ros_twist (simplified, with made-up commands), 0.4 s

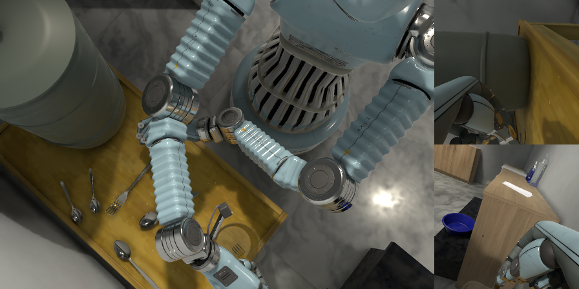R 643 102 189, -27 7 -96, 36 93 -4, 0, tips 18 83 125, 18 97 128, 6 71 79, -9 64 57, -22 63 50. L 494 -270 68, 76 -9 -64, 2 99 -12, 12, tips 17 -64 127, 16 -114 127, 6 -69 81, -9 -63 72, -21 -61 63. Camera 586 -27 1091, -17 -9 -98, -48 88 1

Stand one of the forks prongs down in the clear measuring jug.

right_twist: {linear: {x: 0.001, y: 0.000, z: -0.024}, angular: {x: 0.00, y: 0.00, z: 0.00}}
right_gripper: {position: 0.000}
right_thumb: {thumb_x: 0.006, thumb_y: -0.019, thumb_z: 0.007}
right_index: {index_x: -0.003, index_y: 0.023, index_z: 0.004}
right_middle: {middle_x: -0.003, middle_y: 0.001, middle_z: 0.007}
right_ring: {ring_x: 0.000, ring_y: 0.000, ring_z: 0.000}
right_little: {little_x: 0.000, little_y: 0.000, little_z: 0.000}
left_twist: {linear: {x: 0.000, y: 0.000, z: 0.000}, angular: {x: 0.00, y: 0.00, z: 0.00}}
left_gripper: {position: 0.011}
left_thumb: {thumb_x: 0.000, thumb_y: 0.000, thumb_z: 0.000}
left_index: {index_x: 0.000, index_y: 0.000, index_z: 0.000}
left_middle: {middle_x: 0.000, middle_y: 0.000, middle_z: 0.000}
left_ring: {ring_x: 0.000, ring_y: 0.000, ring_z: 0.000}
left_little: {little_x: 0.000, little_y: 0.000, little_z: 0.000}
